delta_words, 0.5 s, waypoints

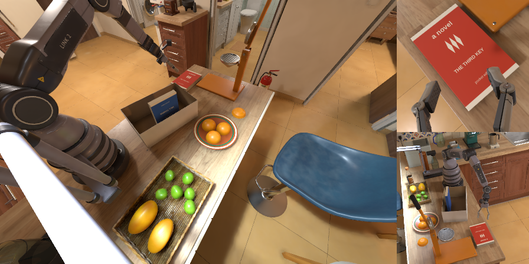R -145 438 781, 57 79 24, 48 -8 -87, 58. Camera 555, 0 82 57, 100 0 0

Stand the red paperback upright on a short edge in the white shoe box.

R right 53 down 71 away 14 tipaway 9 cw 8 tipright 11
